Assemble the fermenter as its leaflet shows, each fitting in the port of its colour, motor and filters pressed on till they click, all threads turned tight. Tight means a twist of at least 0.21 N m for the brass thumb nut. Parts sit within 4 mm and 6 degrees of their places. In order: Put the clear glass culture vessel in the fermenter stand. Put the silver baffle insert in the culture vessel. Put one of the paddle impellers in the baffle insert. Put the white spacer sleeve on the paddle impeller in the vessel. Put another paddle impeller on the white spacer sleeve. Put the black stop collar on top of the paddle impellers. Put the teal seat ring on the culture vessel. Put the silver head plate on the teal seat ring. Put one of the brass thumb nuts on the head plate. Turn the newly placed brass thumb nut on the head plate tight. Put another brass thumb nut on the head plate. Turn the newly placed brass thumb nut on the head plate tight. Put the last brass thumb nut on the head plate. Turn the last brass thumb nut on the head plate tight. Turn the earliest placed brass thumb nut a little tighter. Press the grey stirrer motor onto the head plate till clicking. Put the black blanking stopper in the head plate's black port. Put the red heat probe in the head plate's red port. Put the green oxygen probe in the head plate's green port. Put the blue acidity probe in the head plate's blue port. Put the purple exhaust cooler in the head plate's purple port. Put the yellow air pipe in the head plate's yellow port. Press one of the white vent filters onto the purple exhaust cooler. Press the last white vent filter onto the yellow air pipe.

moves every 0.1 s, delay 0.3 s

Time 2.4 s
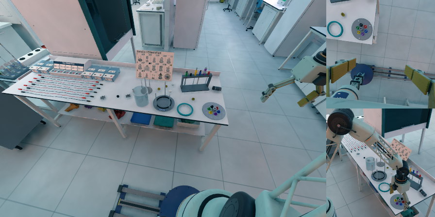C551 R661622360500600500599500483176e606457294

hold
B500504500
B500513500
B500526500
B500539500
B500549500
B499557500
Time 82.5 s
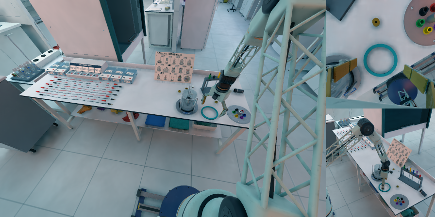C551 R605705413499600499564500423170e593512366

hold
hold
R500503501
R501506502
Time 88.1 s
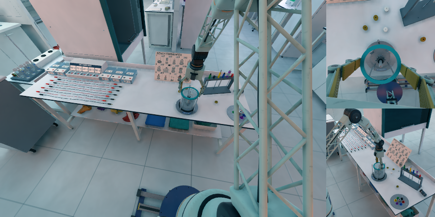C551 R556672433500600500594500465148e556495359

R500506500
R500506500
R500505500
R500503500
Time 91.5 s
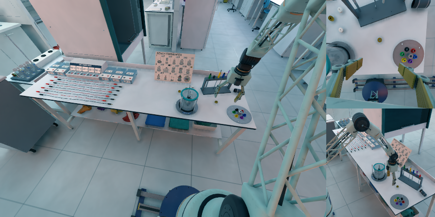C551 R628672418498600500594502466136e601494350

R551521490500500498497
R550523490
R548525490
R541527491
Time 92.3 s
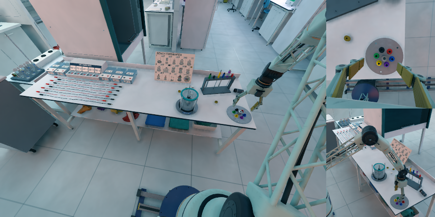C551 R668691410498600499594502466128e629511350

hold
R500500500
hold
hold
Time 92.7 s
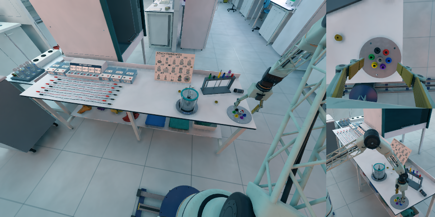C551 R672697409499600500594501466128e634517351

R499500501500498500500
R499501501500496500500
R500502501500493500500
R500502500500489500497
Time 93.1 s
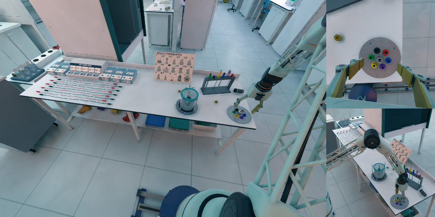C551 R672697409500600500594500466128e634517351

R500502501500485500500
R500503501500483500500
R500504502500482500500
R500504501500482500500
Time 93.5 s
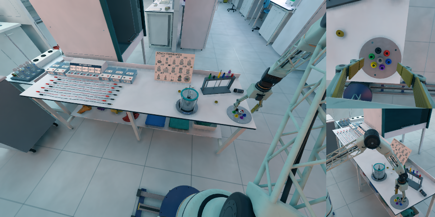C551 R672698410500600500598500479128e633517352

R500503501501482500500
R500504501501482500500
R499504501500482500500
R499505502500482500500
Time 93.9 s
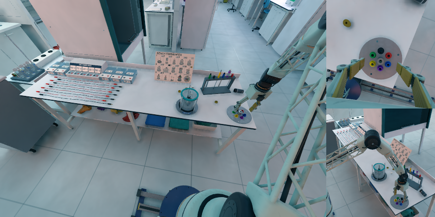C551 R672699410500600500600500505125e634519352

R500505502500482500500
R500506501500482500500
R500509501500483500500
R500511501501484500500
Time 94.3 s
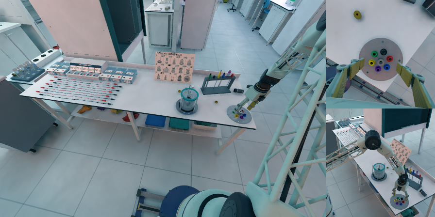C551 R671701411500600500595500532125e634520353

R500513501501487500500
R500515501500490500500
R500515501500494499500
R500513500
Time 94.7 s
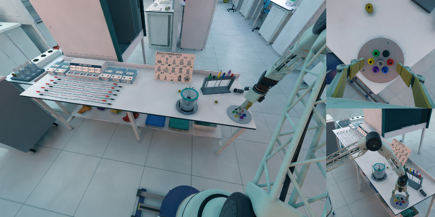C551 R671705411499600500584500554125e635523354

R500507499
hold
hold
hold
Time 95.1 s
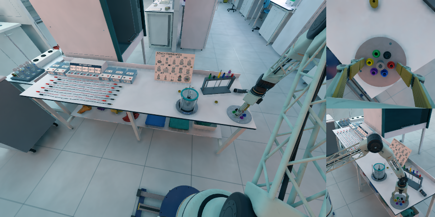C551 R671710411500600500580500560125e636527356

hold
R500500500500500500464
hold
hold
hold
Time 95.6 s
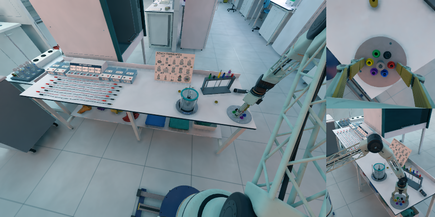C551 R671711411500600500580500560125e636528356

hold
hold
hold
hold
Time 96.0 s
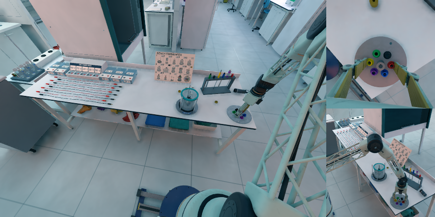C551 R671711411500600500580500560106e636527357

R500495501
R499489501500501500500
R497478501500503500500
R492466502501505500500
R485458503501510500500
R478460504500515500500
R474466505499518501500
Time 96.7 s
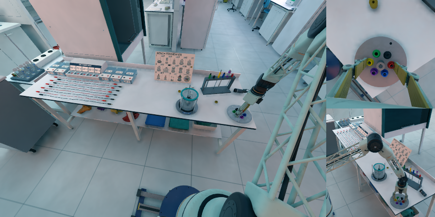C551 R671708411500600500581500558105e635525355

R473472506499518501500
R473475505499518501500
R473475505500519501500
R473476506500519501500
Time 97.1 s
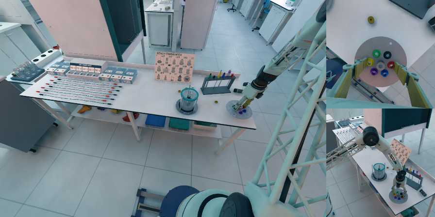C551 R663694413501600501591499540105e627513353

R473477505500518501500
R473479505500518500500
R473479506500518500500
R472479505499518501500
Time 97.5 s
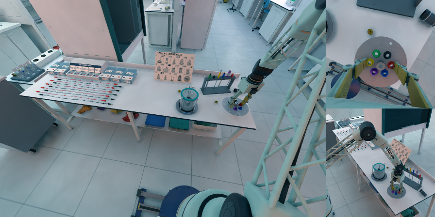C551 R651685415500600501599500513105e618506352

R473480506500518501500
R473480505500518501500
R473480505500518501500
R473481505500518501500
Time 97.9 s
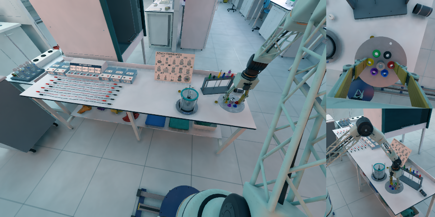C551 R640678417501600500599499485105e609500351

R473480505500518500500
R473481505500518500500
R472481505500518501500
R473482505500518501500
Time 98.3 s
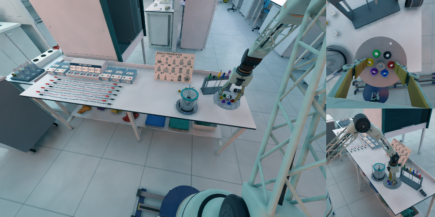C551 R629672419500600500591500458105e601495350

R473481505500518501500
R473482506500518500500
R473482506500518500500
R473482505501518500500
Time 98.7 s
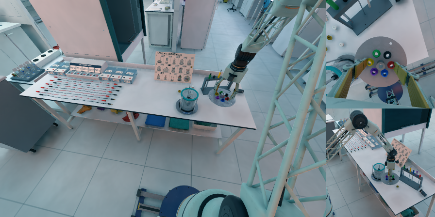C551 R617666421501600500575500434105e593491349

R473483505501518501500
R473483505500518501500
R473483505499518501500
R473484505500518500500
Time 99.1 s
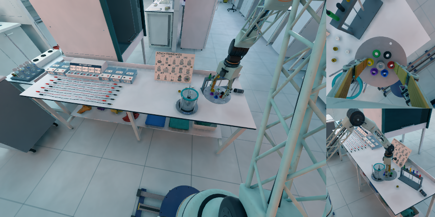C551 R606660423501600500553499416105e585487348

R473484505501518500500
R472485505501518501500
R473485505500518501500
R473486505500518501500
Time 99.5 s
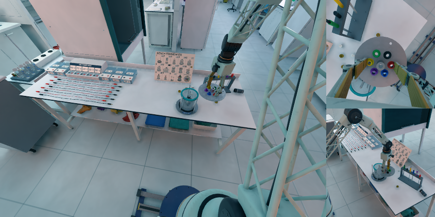C551 R595655425501600500528499404105e578484347

R473487506500518501500
R473488505500518500500
R473489505500518500500
R472489505501518501500
